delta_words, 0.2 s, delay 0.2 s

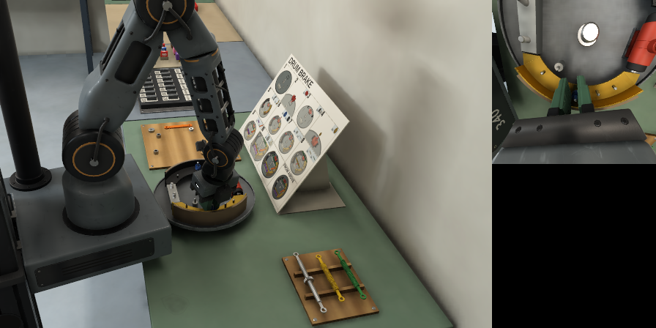R -39 741 924, -15 97 21, 81 0 58, 14. Base. Camera 807, 4 56 83, 100 -7 0

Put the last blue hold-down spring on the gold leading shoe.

R up 1 away 1 tipaway 0 open 15 B500500500
